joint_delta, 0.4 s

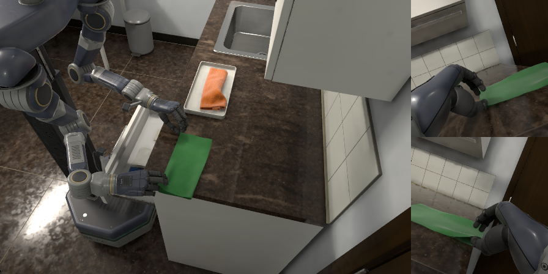R joints 87 -20 -36 114 68 -74 -63, 440 -237 943, 61 40 -68, 74 0 67, 17, tips 15 31 124, 24 63 125, 6 63 125, -10 40 66, -21 39 60. L joints 18 -23 -43 113 -30 -14 32, 439 -11 943, 62 -38 -68, -74 -1 -67, 15, tips 15 -32 124, 24 -62 125, 6 -61 125, -10 -41 64, -22 -40 58. Torso joints 604. Base. Camera 658 -655 1761, -11 61 -79, 97 23 3

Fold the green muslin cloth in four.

R500493517512503481500507t500496500i500503500m500504500r500500499l500500500 L491488507512499500495509t500505500i500496500m500496500r500501502l500501501 B500500500
